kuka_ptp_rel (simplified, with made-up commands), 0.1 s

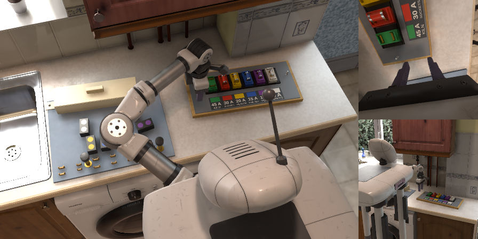R joints -46 109 81 109 69 91 32, 685 -91 105, 0 -1 -100, -99 11 -1, 46. Torso joints 614. Base. Camera -58 200 1252, 49 -14 -86, -30 -95 -1

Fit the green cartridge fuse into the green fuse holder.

PTP_REL {A1 -4.00, A2 -0.39, A3 -1.11, A4 2.56, A5 -0.01, A6 0.06, A7 1.06}
